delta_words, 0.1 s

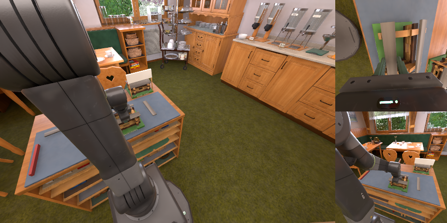R -255 511 467, -18 94 29, -49 -34 80, 31. Base. Camera 1402, 0 70 72, 100 0 0

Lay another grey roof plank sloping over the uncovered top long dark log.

R left 1 down 1 away 1 tipaway 0 close 10 B500500500
